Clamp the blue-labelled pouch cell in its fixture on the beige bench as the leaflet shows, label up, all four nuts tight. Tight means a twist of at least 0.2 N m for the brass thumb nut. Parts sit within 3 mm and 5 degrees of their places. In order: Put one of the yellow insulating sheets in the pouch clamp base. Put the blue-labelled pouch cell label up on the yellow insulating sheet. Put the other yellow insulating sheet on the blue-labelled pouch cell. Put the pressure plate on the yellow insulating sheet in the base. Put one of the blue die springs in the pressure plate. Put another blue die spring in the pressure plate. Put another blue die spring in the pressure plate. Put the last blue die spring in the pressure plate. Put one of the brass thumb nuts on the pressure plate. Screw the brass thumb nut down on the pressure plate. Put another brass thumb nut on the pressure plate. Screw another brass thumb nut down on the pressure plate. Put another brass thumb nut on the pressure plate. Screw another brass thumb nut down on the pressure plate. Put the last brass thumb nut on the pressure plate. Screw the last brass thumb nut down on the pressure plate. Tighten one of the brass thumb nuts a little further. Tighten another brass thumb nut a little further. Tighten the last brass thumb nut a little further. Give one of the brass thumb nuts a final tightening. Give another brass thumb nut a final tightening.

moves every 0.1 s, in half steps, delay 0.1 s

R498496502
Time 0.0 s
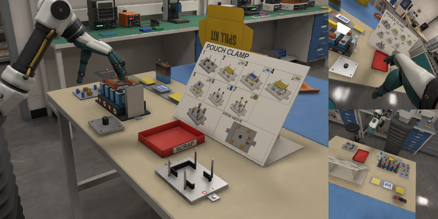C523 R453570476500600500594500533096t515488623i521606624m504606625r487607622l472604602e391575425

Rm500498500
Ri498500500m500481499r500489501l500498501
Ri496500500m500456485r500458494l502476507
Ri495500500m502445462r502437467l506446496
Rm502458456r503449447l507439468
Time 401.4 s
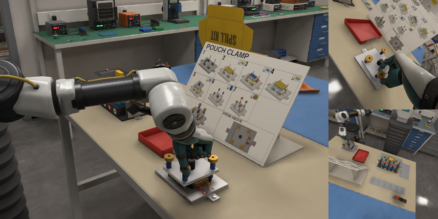C523 R511608415499600500554500584008t507530625i524560625m507545569r490541562l479540556e421550395

Rt510508497i494492497
Rt509510497
Rt505500500i497501500
Rt503497500i498503500
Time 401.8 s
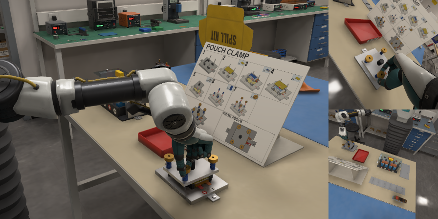C523 R511608415499600500554500584011t514527625i517562625m507545569r490541562l479540556e421550395

Rt502495500i499505500
Rt499496500i501504500
Rt492499500i507502500
Rt486503500i513497500
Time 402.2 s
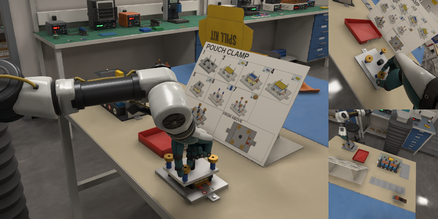C523 R511607415499600500554500584019t516522625i516567625m507545569r490541562l479540556e421550395

Rt484508500i515493500
Rt490509500i510492500
Rt498509499i502491499
Rt505510499i495490498
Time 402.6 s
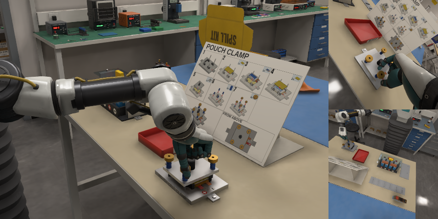C523 R511608415499600500554500584008t499529625i532560626m507545569r490541562l479540556e421550395

Rt508510499i493490497
Rt508505500i494493498
Rt509504500
Rt510504499i495494497
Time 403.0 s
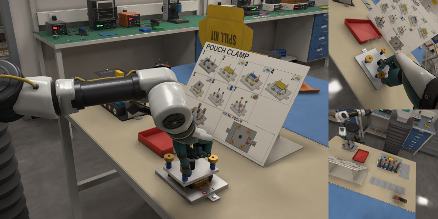C523 R511607415499600500554500584003t502533625i528558626m507545569r490541562l479540556e421550395

Rt510505499i494494497
Rt510505498i493494497
Rt511507498i493493497
Rt511508498i494492497
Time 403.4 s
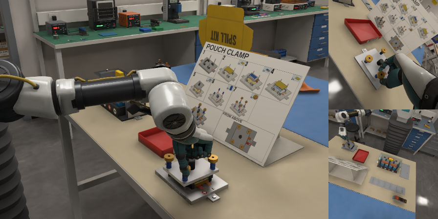C523 R511608415499600500554500584009t508529625i523561626m507545569r490541562l479540556e421550395

Ri496491497
Rt508510497i498491497
Rt504499500i498502500
Rt502496500i498505500
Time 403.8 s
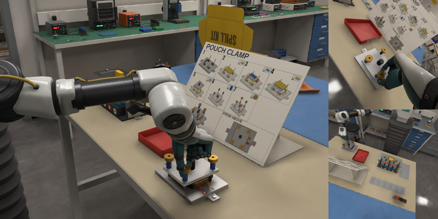C523 R511608415499600500554500584012t515527625i516562625m507545569r490541562l479540556e421550395

Rt501495500
R496496502t495497500i504503500
Rt488501500i511499500
Rt484506500i516495500
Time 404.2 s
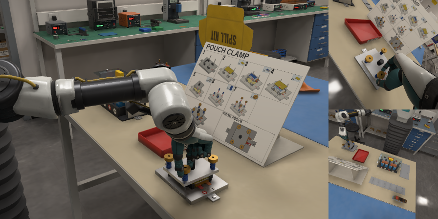C523 R511608415499600500554500584018t514522625i517567626m507545569r490541562l479540556e421550395

Rt486508500i513493500
Rt495509499i505492499
Rt503510499i497490498
Rt508511499i493489497
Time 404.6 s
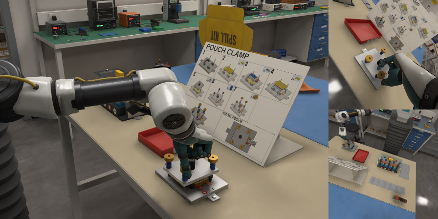C523 R511608415499600500554500584005t499531625i531559625m507545569r490541562l479540556e421550395

Rt509506500
Ri495493498
Rt509504499i495494497
Rt510505498i494494497
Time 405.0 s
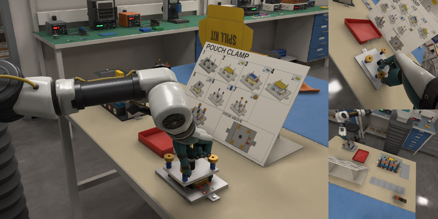C523 R511608415499600500554500584003t503533625i528557625m507545569r490541562l479540556e421550395

Rt511505498i494494497
Rt511506498i493494497
Rt511507498i493493497
Rt510509498i494492497
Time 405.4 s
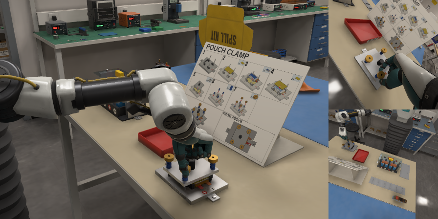C523 R511608415499600500554500584010t509528625i521561625m507545569r490541562l479540556e421550395

Rt509510497
Rt505500499i498501500
Rt503497499i499504500
Rt502496500i499505500
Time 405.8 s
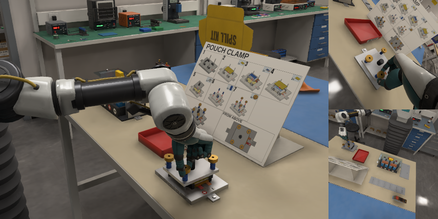C523 R511608415499600500554500584013t516526624i515563625m507545569r490541562l479540556e421550395

Rt498497500i502504500
Rt490499500i508501500
Rt485504500i514496500
Rt484507500i514493500
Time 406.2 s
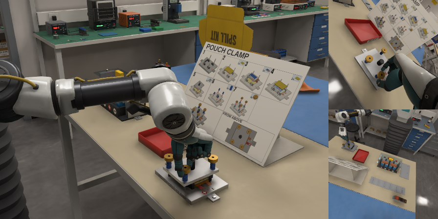C523 R511608415499600500554500584018t511523624i520567625m507545569r490541562l479540556e421550395

Rt491509500i508492500
Rt500509500i501491499
Rt507511500i495490498
Rt509510499i494490497
